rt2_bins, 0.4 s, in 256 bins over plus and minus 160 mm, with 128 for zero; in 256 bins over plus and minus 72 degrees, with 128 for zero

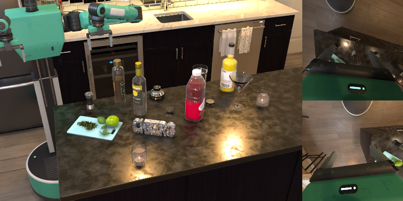R 472 -164 298, 0 0 -100, 0 100 0, 110. L 483 313 306, 0 0 -100, 0 100 0, 110. Base. Camera 2263 -78 1042, -79 31 -52, 37 93 -2

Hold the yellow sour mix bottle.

0 128 125 128 128 128 128 0 128 125 129 128 128 128 0 129 140 128
